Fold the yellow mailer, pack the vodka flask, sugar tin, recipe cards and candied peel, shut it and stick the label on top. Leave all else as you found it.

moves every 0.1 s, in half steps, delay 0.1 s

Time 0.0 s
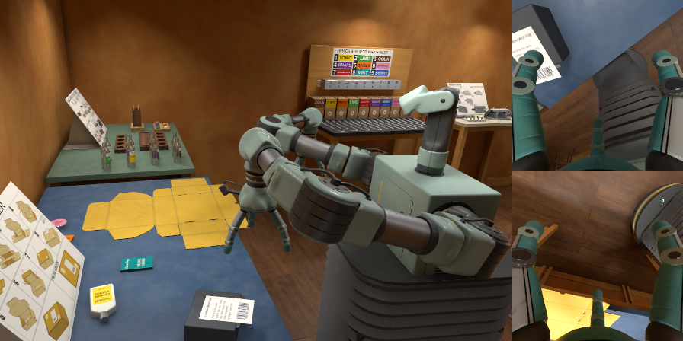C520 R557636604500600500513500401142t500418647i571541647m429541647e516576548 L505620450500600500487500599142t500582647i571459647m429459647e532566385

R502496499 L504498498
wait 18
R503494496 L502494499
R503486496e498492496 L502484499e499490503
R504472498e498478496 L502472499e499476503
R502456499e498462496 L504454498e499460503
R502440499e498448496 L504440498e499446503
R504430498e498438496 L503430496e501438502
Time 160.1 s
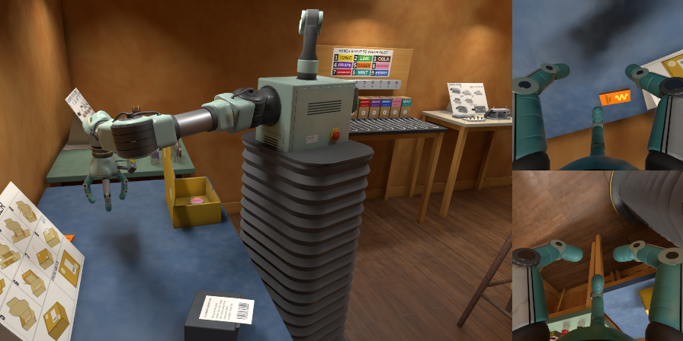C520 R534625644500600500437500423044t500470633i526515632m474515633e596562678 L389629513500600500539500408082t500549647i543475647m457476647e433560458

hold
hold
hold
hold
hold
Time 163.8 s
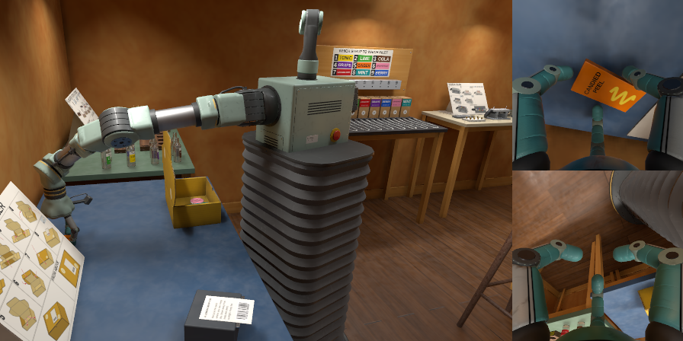C520 R534625644500600500437500423044t500470633i526515632m474515633e596562678 L352662507500600500591500459071t500544646i538479646m462478646e411565494

L504510498t500494499i493503499m507504499
L504512498t500487497i485508496m515509496
L504512498t500483495i479512493m520512493
L502512499i484509494
L498506501t500487495i491505496
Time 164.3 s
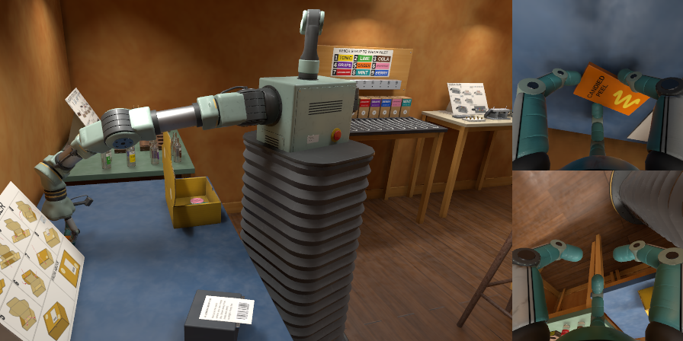C520 R535625644500600500437500423044t500470633i526515632m474515633e596562678 L353663507500600499591500459051t500538644i526485642m472483643e411566495

L498480501i496501498m511511494
L501448502i498500499
L508410503t500487496m509512495
L524382504
L552380515m508514495
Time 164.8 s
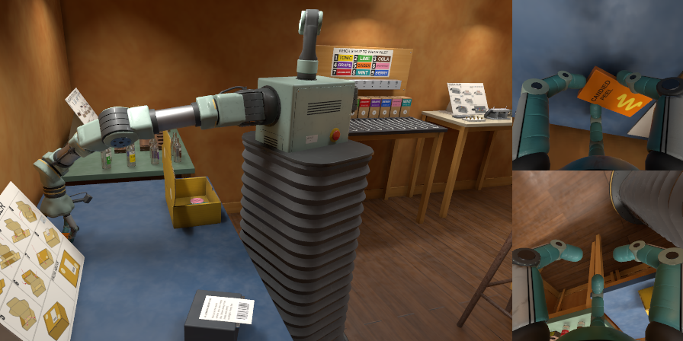C520 R534625644500600500437500423044t500470633i526515632m474515633e596562678 L352659507500600499591500459046t500536642i522487640m475482642e411563492

L577392525
L596410534i497502499m507515495
L608424539
L616432542
L617436541i499501500m509516494
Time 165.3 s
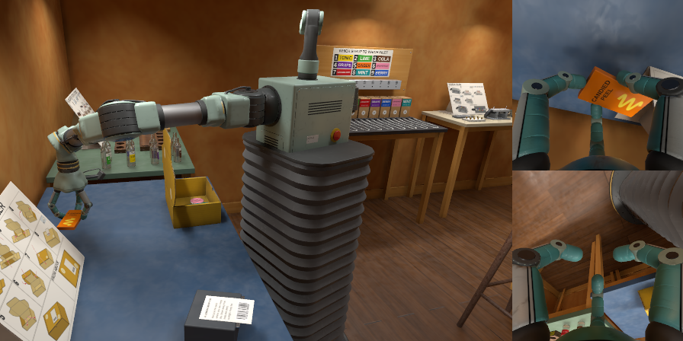C520 R534625644500600500437500423044t500470633i526515632m474515633e596562678 L365640512499600500591501459046t500536642i522487640m473483642e420556474

L612440539
L598446533
L569462524
hold
Lt500486495i500501500m509517493
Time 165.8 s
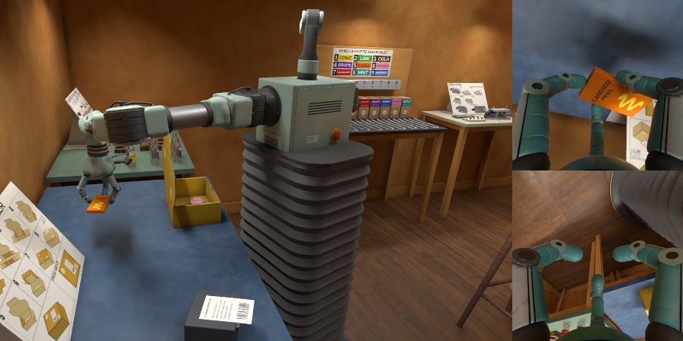C520 R534625644500600500437500423044t500470633i526515632m474515633e596562678 L384629519499600500591501459046t500536643i522487641m472483642e427555464

hold
hold
L504496500t500487496i494504497m511515494
hold
Li498500499m511516494 B500498504
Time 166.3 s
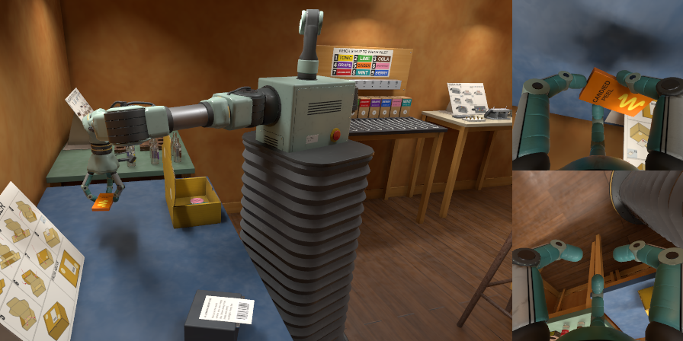C520 R534625644500600500437500423044t500470633i526515632m474515633e596562678 L386629520499600500591500459046t500536642i521488640m471484642e427555464

Lt500489496i500499500m509515495 B500496511
Lm508514495 B501492520
B501489529
Lt500487496i499501500m511514494 B502485538
B502482546
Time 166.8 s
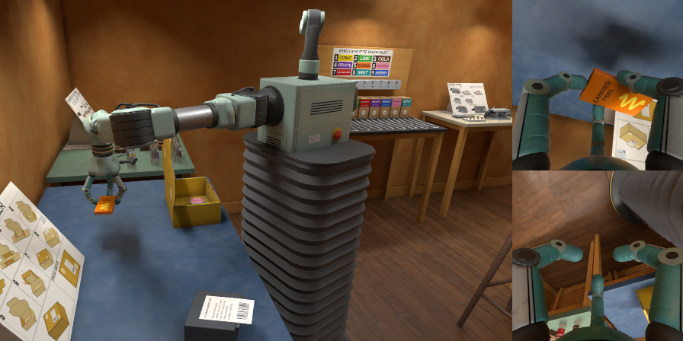C520 R532625645500600500441500420044t500470633i526515632m474515633e592562682 L389629514500600500593500464047t500536642i521487640m470484642e433555460

Lt500486496i498502499m512514494 B503479553
B503477560
B504475566
Lt500488496i499501499m510513494 B504472572
B504470578
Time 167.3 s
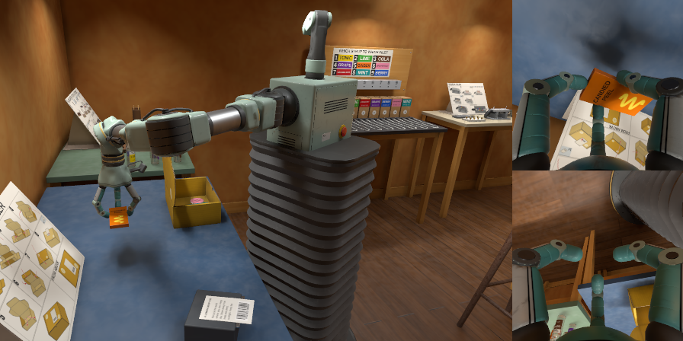C520 R522625648500600500454500411044t500470633i526515632m474515633e573562696 L404629495500600500598500479046t500536643i520488640m470484642e459555448

Li500500499m511513494 B505468582
B505467586
B505466588
Lt500487496i498502500m512514494 B505466590
B506465591
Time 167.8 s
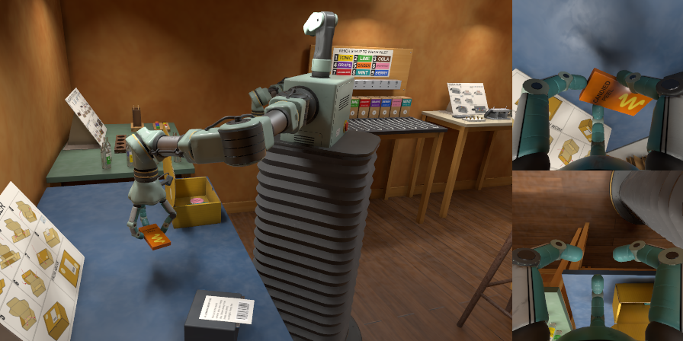C520 R504625649500600500484500401044t500470633i526515632m474515633e540562709 L438629467500600499600500510047t500536643i521488639m471484642e501555439

B506465592
B506465591
Lt500488496i499501499m511513495 B506466589
B505466586
Lt500489496i500500499m510512495 B505468583
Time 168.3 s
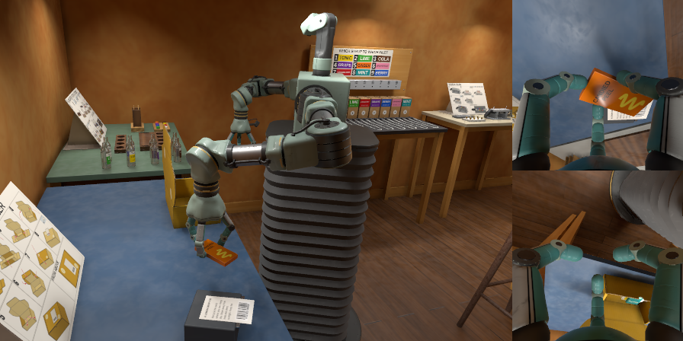C520 R486625644500600500515500401044t500470633i526515632m474515633e502562712 L479629451500600499592500540046t500536643i521488640m471484642e547555444

Lt500488496m511513495 B504470578
Lt500487496i499501499m512513494 B504472573
B503473568
B504476562
B503479555
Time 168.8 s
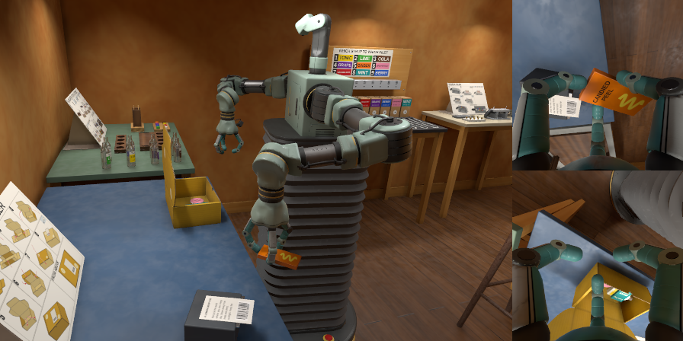C520 R473625636500600500541500409044t500470633i526515632m474515633e470562706 L516629448500600499578500563047t500536643i521488639m471483642e585555459

B502482547
B501484540
B502488531
B501491523
B501495513
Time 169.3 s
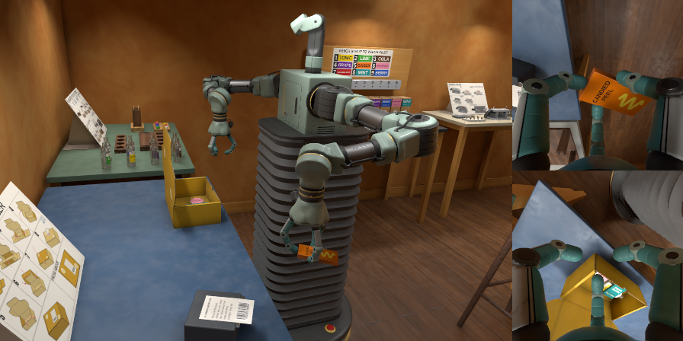C520 R466625630500600500554500416044t500470633i526515632m474515633e452562698 L537629450500600499568500574046t500536642i521488639m471483642e604555473

hold
hold
hold
hold
hold
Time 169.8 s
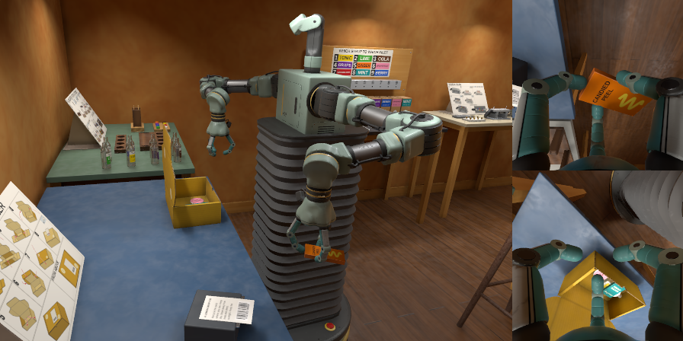C520 R465625628500600500556500417044t500470633i526515632m474515633e449562697 L542629451500600499565500576046t500536642i521488639m471483642e607555475

hold
L479496530500506500500
L458498556500514500500
L432498588500522500500
L417500609500526500500i498501499m513514494
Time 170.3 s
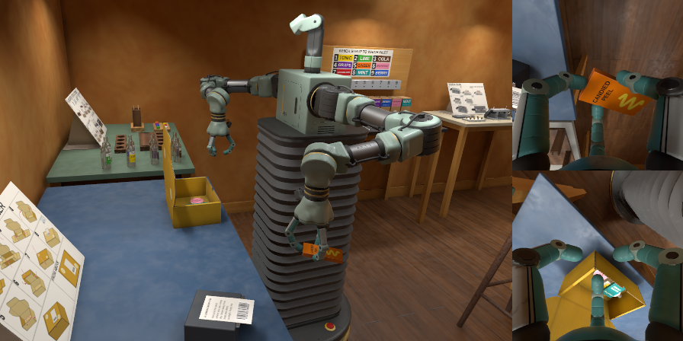C520 R465625629500600500556500417044t500470633i526515632m474515633e449562697 L539629454500600499567500574046t500536642i521488639m471483642e606555474

L408498622500530500500
L405498626500530500500
L405498626500530500500
L405500626501530502500
L405500626501530502500e368498479
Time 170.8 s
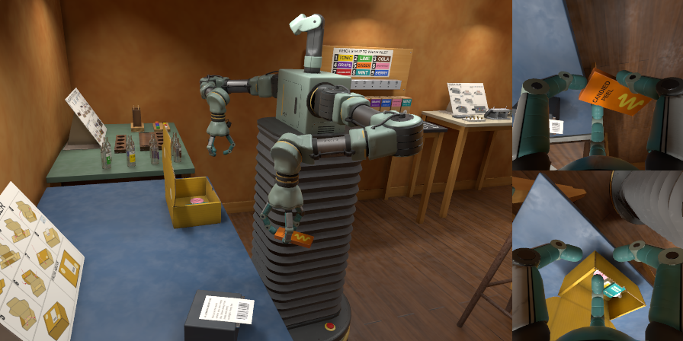C520 R465625629500600500556500417044t500470633i526515632m474515633e449562697 L523629475500600499579500561046t500536643i521488639m471483642e591555469

L406500627503532501500e356496487
L404498628502532499500
L403498626500532500500
L405498626500530500500
L405498626501530502500
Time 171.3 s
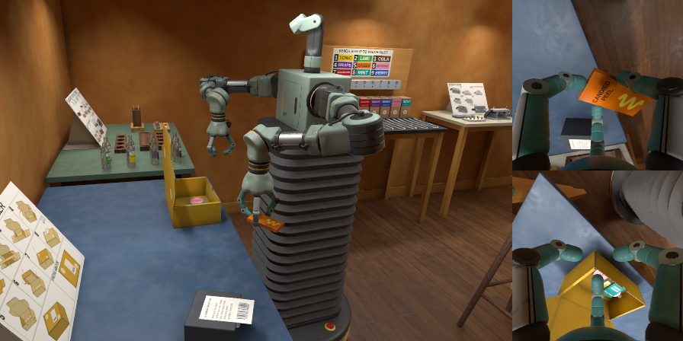C520 R465625628500600500556500417044t500470633i526515632m474515633e449562697 L504630498500600500590500544046t500536643i521488639m471483642e565554467

L405500626501530502500
L405500626501530502500
L405500626500532500500
L405500626500530500500
L405500626500532500500
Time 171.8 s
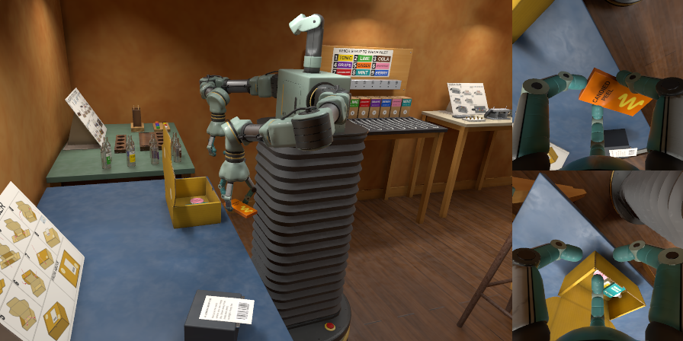C520 R465625629500600500556500417044t500470633i526515632m474515633e449562697 L486630521500600500597500526046t500536643i521488639m471483642e535555473

L406500627501530502500
L405500626501530502500
L405498626501530502500
L405498626501532502500
L405498626503532501500
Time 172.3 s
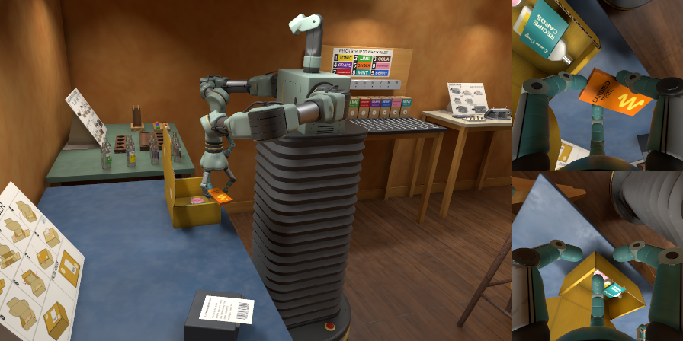C520 R465625629500600500556500417044t500470633i526515632m474515633e449562697 L468631544500600499600500506046t500536643i521488639m471483642e509555490

L407504625501532502500
L409514619500530500500
L424546601500526500500
L442578577501518502500
L467600547501510502500
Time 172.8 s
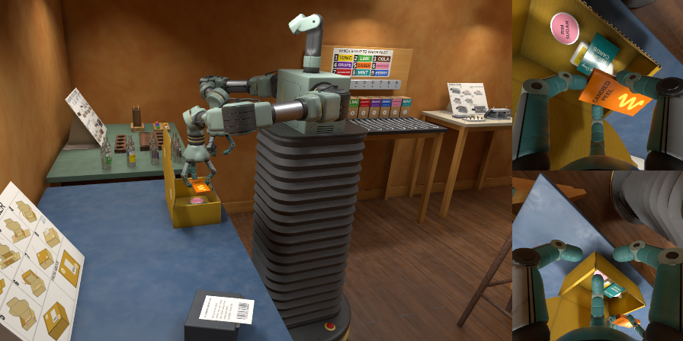C520 R464625629500600500556500417044t500470633i526515632m474515633e449562697 L450633567501600500599499486046t500536643i521488639m471483642e491558512

L486604522
L498586505501502502500
L502566499
L504548498
L504538498t500490497i498500499m510509496
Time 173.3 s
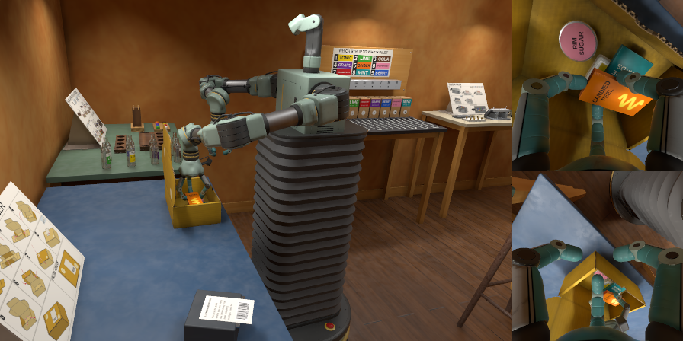C520 R465625629500600500556500417044t500470633i526515632m474515633e449562697 L445650573501600500598499481046t500536643i521488639m471483642e488572520

Lt500497499i499500500m503504499
L502508499t500501501i501500500m499500501
L502494499t500502503i502499500m498500503
L504490498t500503504i503498499m497499504
L504490498t500504503i504498499m496499503
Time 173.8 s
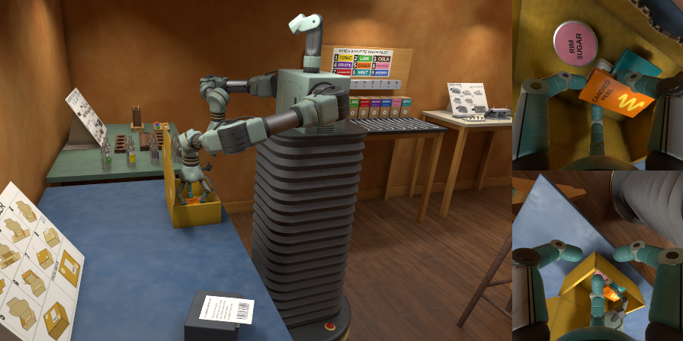C520 R465625629500600500556500417044t500470633i526515632m474515633e449562697 L445654573500600500598500481049t500537644i522487639m470482643e489575521

Lt500514502i512493499m487493503
Lt500517501i517491507m487493501
Lt500517500i516491508m491495500
Lt500505499i509495506m498499499
Lt500496500m502502500
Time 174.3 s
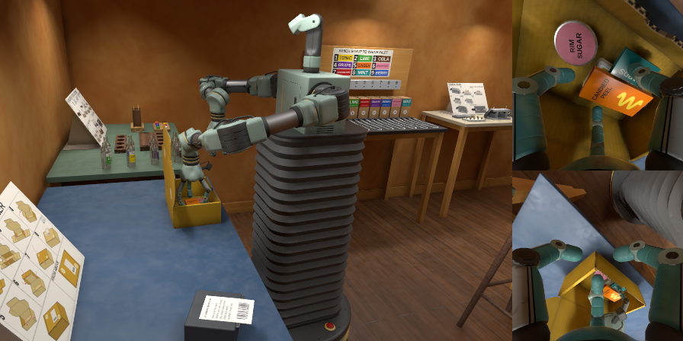C520 R464625629500600500556500417044t500470633i526515632m474515633e449562697 L445654573500600500598500481083t500555647i539478644m457475647e489574521

Lt500491500i499500501m503502500
Lt500492500
L503498496
hold
hold
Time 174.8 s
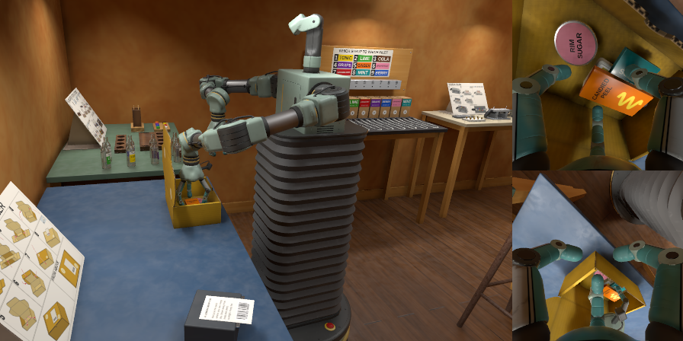C520 R464625629500600500556500417044t500470633i526515632m474515633e449562697 L445654573500600500598500481078t500547647i541476647m460477647e489574521

L503498496
hold
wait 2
R477480489500502500500t500499500i501500500m499501500 L504464498
R447464477500506500500 L504430498e494460492
R414444464500508500500 L502392499e493434486
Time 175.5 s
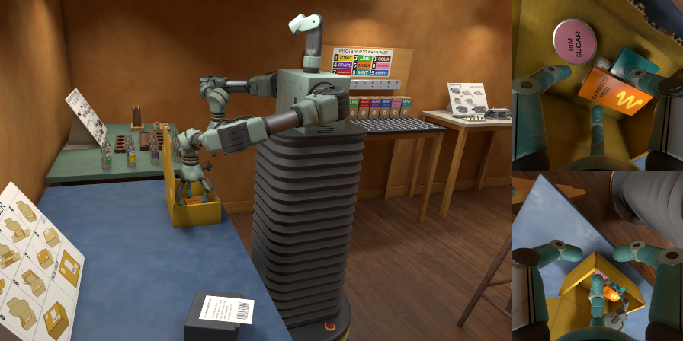C520 R464625629500600500556500417044t500470633i526515632m474515633e449562697 L445653572500600500598500481078t500547646i541476647m460477647e489574520

R395432457500510500500 L505374496500502500500t500496499i496502498m504502498e494420483
R383424456492510497500 L508376480500516500500t500490493i490506489m510506489e502422472
R381422455482512495500 L516388459500534500500t500488489i490506488m510506488
R377424457473512491500 L521404437500552500500t500488489i493504493m507504493
R376428455468512489500 L525416419500566500500t500490496i493505498m507504498
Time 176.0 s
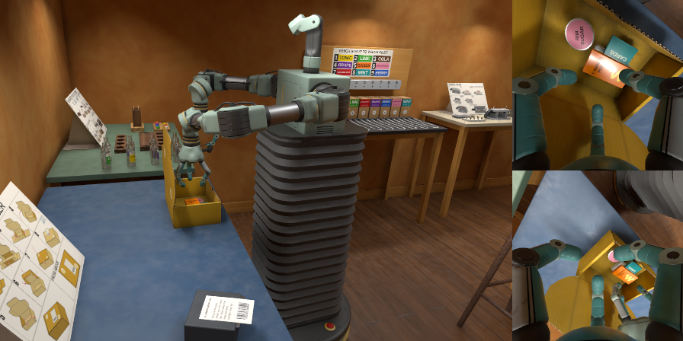C520 R445614622502600497551497414046t500469633i527515632m473516633e447555693 L446633570500600500597500476057t500537640i531482638m469482638e489560515

R371442453472510492500 L529426408499574498500t500503502i498502496m502501496
R367460451480506494500 L529430404500578500500t500503500i498501496m502501496
R368480452 L529432404504578505500t500502497
R377496453 L529432404509578509500t500496496i498501499m502501499
R404514457 L529434404515576513500t500492498i489506495m511506495
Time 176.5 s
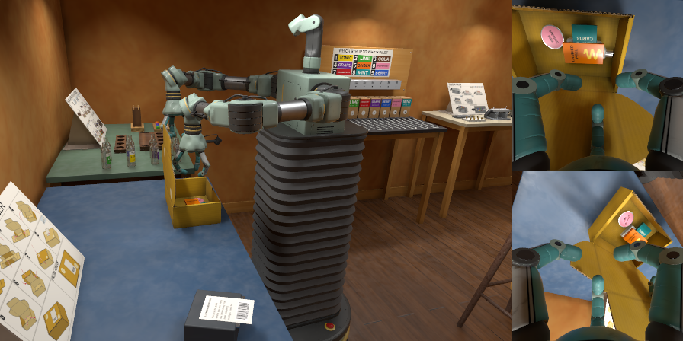C520 R421604613507598481545480413046t500469633i527515632m473516633e445554688 L450619554499600501576501435047t500534635i527485633m474485633e498554501

R437528461 L530436406518576514500t500501501i501500500m499500500
R468542466 L526438407520576515500t500501499i503498501
R491550471 L515442411519572515500
R504554471 L481454418515558513500m497498501
R509554473 L444468425511540508500
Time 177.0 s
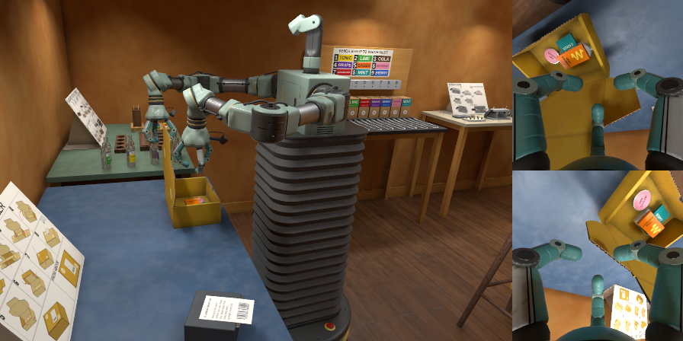C520 R408609605507598481545479413046t500469633i527515632m473516633e442558676 L455607537494599514536515408044t500531633i526485632m474485632e514555486

R510550475 L412484436
R508544480 L396498450
R507530488 L409516473501504502500
L431530491
L459542507
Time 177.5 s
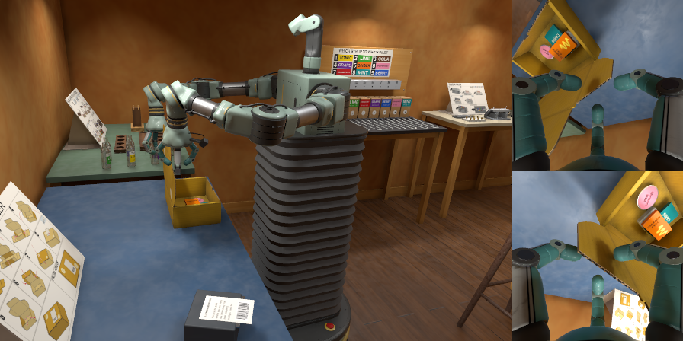C520 R409618601507598481545480413046t500469633i527515632m473516633e442564672 L440604525494598520519521404046t500531633i527484633m473485632e510557489

L477546518
L487550524
R503498501 L491552527e481542525
L492550526e483540524
L495544522e486540522
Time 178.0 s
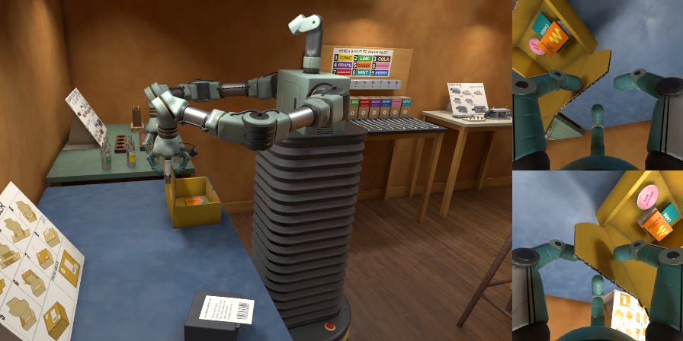C520 R409619600507598480545480413046t500469633i527515632m473516633e442565672 L434613527493598520519521404046t500531633i527484633m473485632e505563494

L497530517
hold
hold
hold
hold
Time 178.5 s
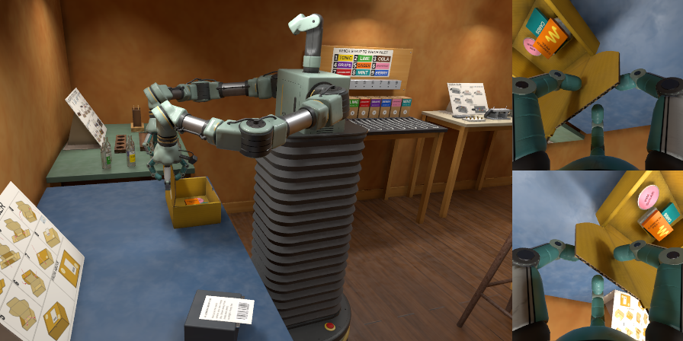C520 R409619600507598480545480413046t500469633i527515632m473516633e442564672 L433619530493598520519521404046t500531633i527484633m473485632e504568496

hold
hold
R502496499
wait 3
R502496499500518496500 L503496501501484497500
R502498499501536493500 L500496500503466492500
R502498499502552490500 L500496500504448489500
R504498503504560489500 L502496499504440489500
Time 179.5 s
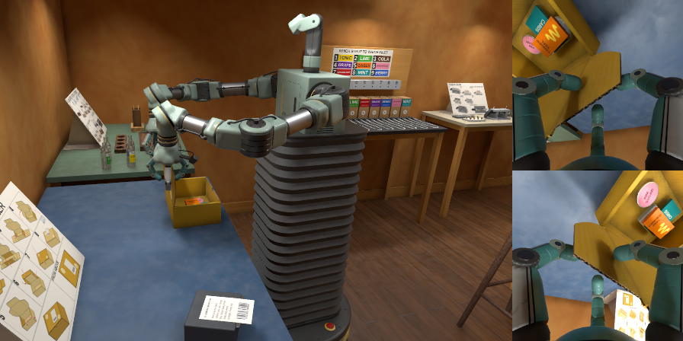C520 R409619600507598480542479412046t500469633i527515632m473516633e442564672 L433619530493598520522521405046t500531633i527484633m473485632e504567496

R507496505503564492500 L509498500503436492500
R511496508502566495500 L515498499503434496500
R516496510501566497500 L519498502502434499500
R520496510500568500500 L521496503500432500500
R522496509500570500500i499501500 L523496507500430500500
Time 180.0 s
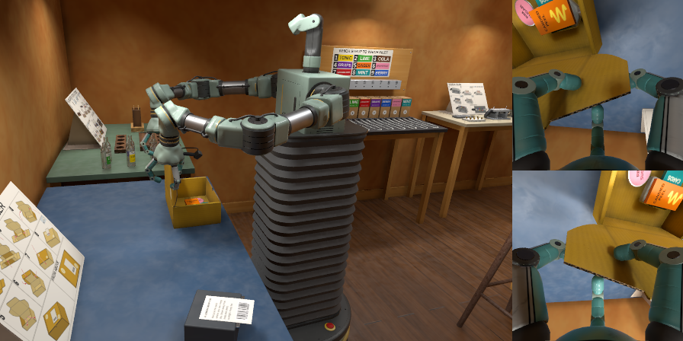C520 R409619601503598480500480402046t500469633i527515633m473516633e443562675 L434619530490598518560520423046t500531633i528485633m473485632e506565494

R524496508500572500500 L524496508500428500500
R525496506499574498500 L523498511502428499500m501501500
R526498503500572500500t500503500m503498500 L524498513502428499500t500496499i493502498m506503498
R528498502500566500500t500503499i494498498m506497498 L523498516500434500500t500490495i485507492m514508492
R528498502501556502500t500511495i484492491m515491491 L523496516498444501500t500483491i477512485m521512485
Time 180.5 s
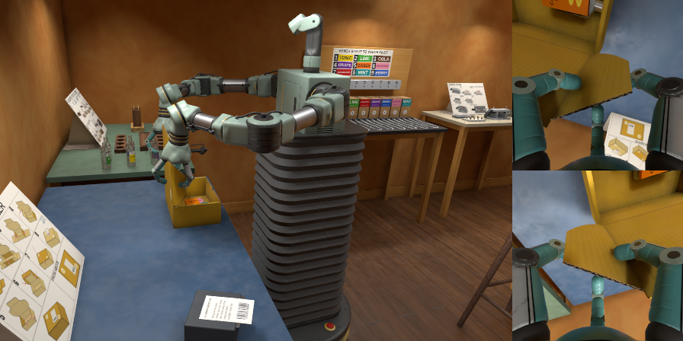C520 R413619602494598480457480412046t500469633i528515633m473516633e443559680 L438619531483598512588520457045t500531633i527485633m475485632e510562490

R525496501501538502500t500517491i476486483m522487484 L521496512498460501500t500483491i477513483m520512485
R521498503502524504500t500516491i477487483m519488485 L518496509496476502500t500487495i481510488m514508492
R517496503502514504500t500514494i477489486m515491492 L516498506496486502500t500491499i482508491m508505500
R515496504t500510497i479491488m508496500 L516498506t500492498m504502503
R516496506502506504500t500509498i479491488m505497503 L517500507496494500500t500494498i483507491m503501503
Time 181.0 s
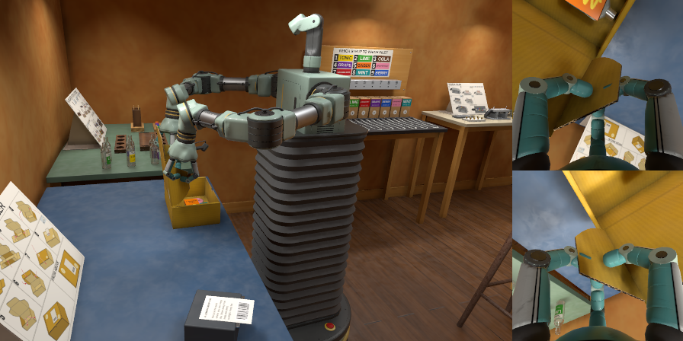C520 R417619602488598483437479425007t500487625i516506627m496502618e443556680 L441619534480598506596521481007t500513626i516494627m496498619e510560489

R518498505504504505500 L518502509493496499500t500497498i486505492m501500502
R520500499506504504500t500506496i481493488m503499501 L517502512491496500500t500499499i489504494m499499503
R521500497507504505500m504498499 L514500515491496500500t500498498i488505493m500499501
R524500491510504506500i482493487 L513500523489496501500t500493494i482508487m505503496
R526500485511502508500t500507494i481492485m505498497 L511498528488498499500t500492493i482508486m507504493
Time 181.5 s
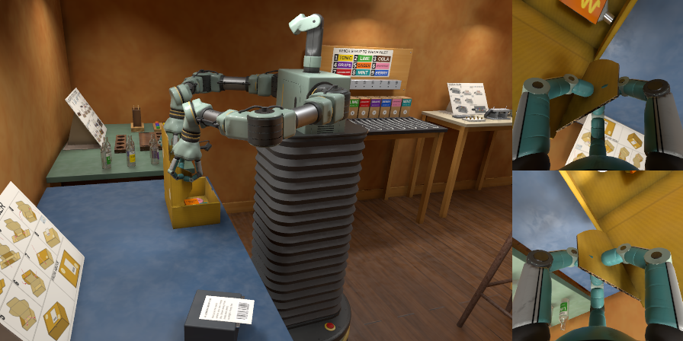C520 R420619602485598484436479427005t500488629i515505630m497501622e443555680 L443619536479598503596521482006t500513628i514494629m496498624e510559489

R525498479512500507500t500508493i480492484m507497496 L508498531486500498500t500486492i478511484m513507491
R524498475512500507500 L504496531486500498500
R519496480512504506500 L502496528489496496500
R515496484508510503500 L501498520495490498500i480511482m515506488
L501498511497490499500m515506487
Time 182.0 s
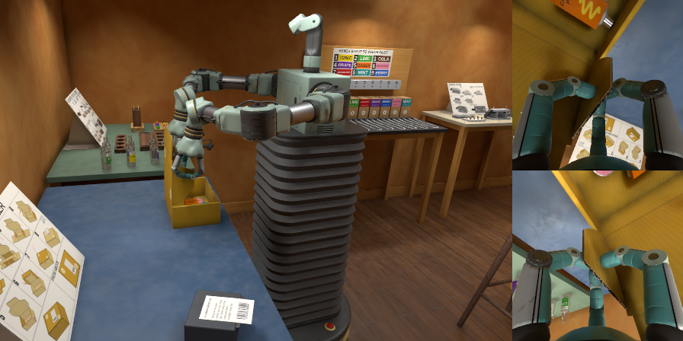C520 R424619599481598492436481426004t500488628i511505630m495501622e442552674 L444619541480598494596519481001t500509628i510494630m494499627e505556494

Rm508497495 Lt500487492i479513481m518508486
R504496498500504500500t500511492i482490483m511496494
Rt500515491i479489482m514495493 Lm518508485
Lt500486490i479513479m518508483
R502498499t500514492i480489483m514495494
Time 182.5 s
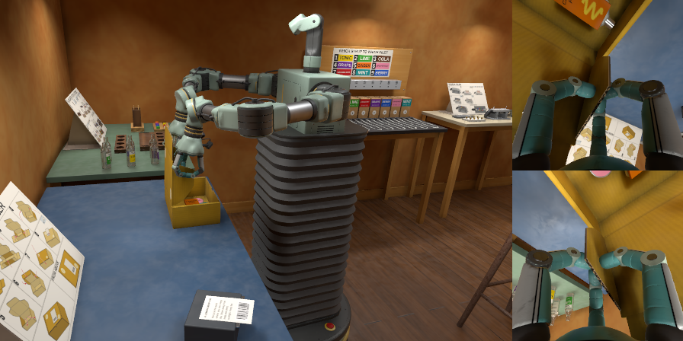C520 R425619598480598494433482428003t500488629i510505630m494500623e442551671 L444619542480598492597518485001t500509629i509494631m494499628e503554495

Rt500510494i484491486m511496496
Rt500514490i479488479m517493489 Lt500487490
R505506502498500505500t500515488 L506506504497500504500
R511510504496500511500m517493487 L512510506495500509500
R520516506495500518500 L520516510494500516500
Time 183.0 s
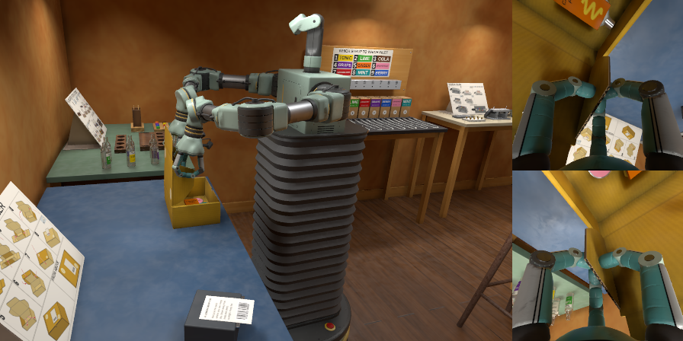C520 R425619598479598494433481429002t500490630i509505631m493501626e442551671 L444619542480598492597519485001t500509629i509494631m494499628e503555495

R528520507493500523500t500516488i478487478m519492486 L528520511492500524500
R534526510492500528500 L533526513490500529500
R537530511490500534500m519492485 L537530513490500534500i479513478m518508482
R537534513487500537500m519492483e504550513 L538536515487500537500
R537538513486500540500 L538540515488500539500m518508483
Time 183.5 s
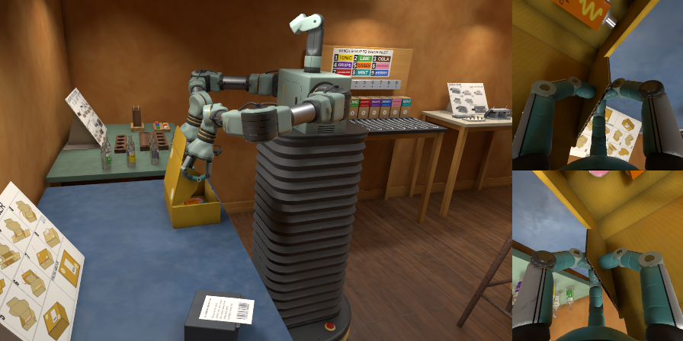C520 R430622599463592489437466430001t500491630i509506631m494500629e442554674 L449622544464592486593534484001t500508629i509494631m494499628e506557493

R537542513484500541500 L538544515486500540500
R537544511484500541500t500514489i480487480m517493484 L536544514486500540500
R534544510484500541500i479486479m518493483 L535544512486500540500
R533542509485500538500t500515488i478486478m519492482 L530544512486500540500
R528540507486500536500 L527542509489500537500
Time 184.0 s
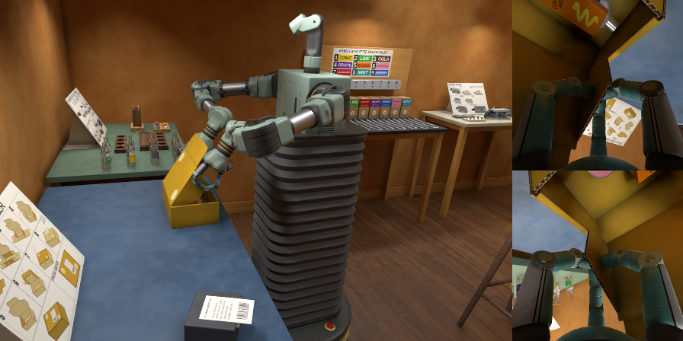C520 R436630602441578481449445434001t500491630i508506631m494500629e443565675 L455629546442578478581555480001t500508629i509494631m495499628e508568492

R525536506488500530500t500512491i483489484m515494487 L522538509491500531500
R518524505493500521500t500504497i493496495m506498496 L516528506493500521500
R511514504t500499500i501500500m499500500 L509516505
R506506504t500498500i502501500m498501500
R503500505499500503500t500496500i503502500m497502500
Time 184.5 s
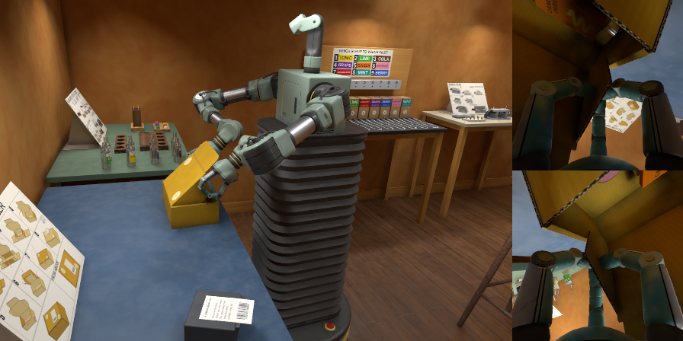C520 R438635602429567476459434437003t500489631i509507632m493500629e446578675 L458634547429566474571567476001t500508629i509494631m495499628e510580495

Rt500496499i504502500m496502500 Li479514478
R504496505t500490500i507503500m489508502
R520484508498500496500t500489502i507503501m489509503e496486502
R537472513497500488500t500490502i505502501m493507503
R551462518498500477500
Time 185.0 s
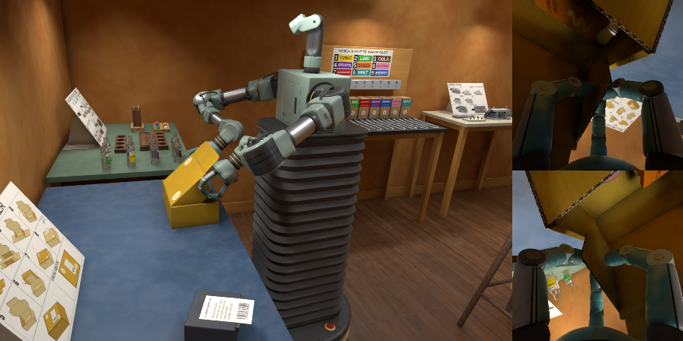C520 R440634603429566476459433438024t500478632i516510632m483508631e446579675 L458634547429565474570567476001t500508629i509494631m495499628e510581495

R554462521500500469500t500501500
R541468525502500463500t500504500
R523476533506498462500
R497482555509498463500
R478484575512496465500t500496500i505502500m496503500
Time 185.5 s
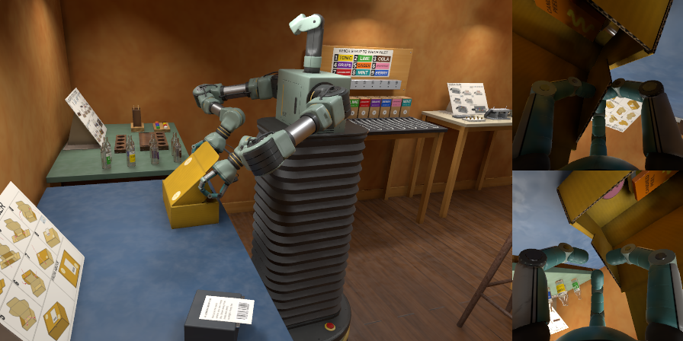C520 R447629608444579476446443437026t500478633i518510632m482510632e445571679 L458634547429565474570567476001t500508629i509494631m495499628e510581495

R460472588517492465500t500488502i512507503m489507503
R453450587521482465500t500486507i518510513m482511513
R453420558526468466500t500477513i521512513m479512513
R456390523530452466500t500473511i523513509m477513509
R461370492531442467500t500473506i524514503m476514503
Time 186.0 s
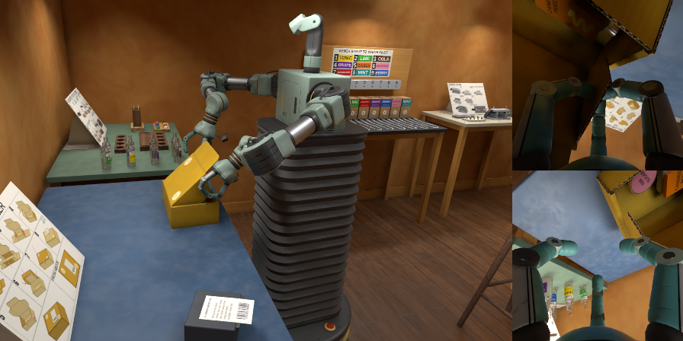C520 R440622623465592483443465426071t500458643i538522645m462522645e450557700 L458634547429565474570567476001t500508629i509494631m495499628e510581495

R465360473534436468500t500472502i524514501m476514501
R475366457532434469500t500477500i521512500m479512500
R486380443531436472500i514508500m486508500 Li479515477
R506408415523452478500
R523436391t500496500
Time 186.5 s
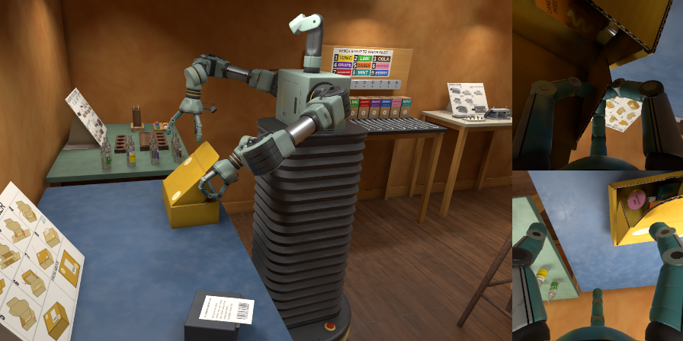C520 R435599617489599494473491404142t500421647i570540647m430540647e448537692 L458634547429565474570567476001t500508629i509494631m495499628e510581495

R538466371
R547486362
R550496360
R549504367
R542514389
